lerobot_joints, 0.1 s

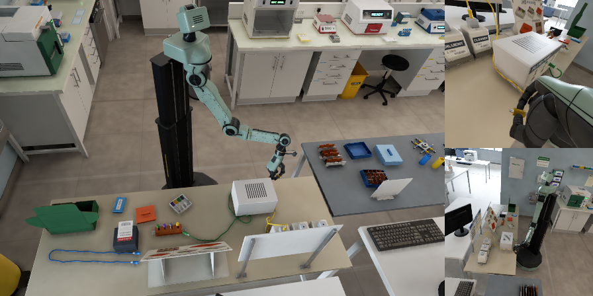R joints -26 26 64 -29 -96 146, 644 134 68, 42 7 -90, -38 -89 -24, 2, tips 23 40 128, 26 68 130, 8 54 76, -13 52 67. Torso joints 821. Base. Camera 893 -1016 1571, -34 56 -75, 82 58 6
{"j1.pos": -25.5, "j2.pos": 25.8, "j3.pos": 64.2, "j4.pos": -29.2, "j5.pos": -96.4, "j6.pos": 146.2, "grip.pos": 1, "thumb_x.pos": 22.9, "thumb_y.pos": 40.0, "thumb_z.pos": 128.3, "index_x.pos": 26.0, "index_y.pos": 68.1, "index_z.pos": 130.1, "middle_x.pos": 8.3, "middle_y.pos": 53.6, "middle_z.pos": 75.8, "ring_x.pos": -13.4, "ring_y.pos": 51.7, "ring_z.pos": 66.9, "t1.pos": 820.6, "forward.pos": 0.0, "left.pos": 0.0, "turn_left.pos": 0.0}

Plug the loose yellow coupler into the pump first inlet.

{"j1.pos": -25.8, "j2.pos": 19.3, "j3.pos": 75.2, "j4.pos": -23.7, "j5.pos": -103.2, "j6.pos": 156.3, "grip.pos": 0, "thumb_x.pos": 25.7, "thumb_y.pos": 58.9, "thumb_z.pos": 118.3, "index_x.pos": 27.7, "index_y.pos": 51.9, "index_z.pos": 120.9, "middle_x.pos": 8.3, "middle_y.pos": 53.6, "middle_z.pos": 75.8, "ring_x.pos": -13.4, "ring_y.pos": 51.8, "ring_z.pos": 66.9, "t1.pos": 820.6, "forward.pos": 0.0, "left.pos": 0.0, "turn_left.pos": 0.0}
